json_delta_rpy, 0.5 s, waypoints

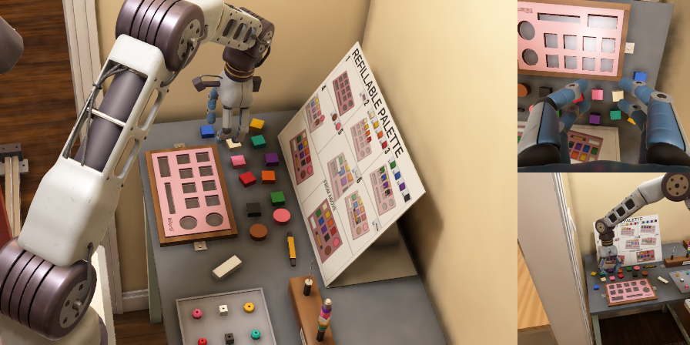R 657 494 105, -16 -2 -99, -9 100 -1, 43, tips 18 -29 147, 18 30 147, -18 30 147, -18 -30 147. Base. Camera 373 -773 1401, 19 65 -74, 98 -21 6

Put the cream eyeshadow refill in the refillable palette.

{"arm": {"position": {"x": 18.3, "y": 36.3, "z": -50.2}, "rotation": {"roll": -0.4, "pitch": 10.7, "yaw": 2.4}, "grip": 0.21, "thumb": {"thumb_x": 0.0, "thumb_y": 4.9, "thumb_z": -0.2}, "index": {"index_x": 0.0, "index_y": -5.8, "index_z": 0.0}, "middle": {"middle_x": 0.0, "middle_y": -5.8, "middle_z": 0.0}, "ring": {"ring_x": 0.0, "ring_y": 5.8, "ring_z": 0.0}}, "base": {"forward": 0.0, "left": -0.1, "turn_left": 0.0}}
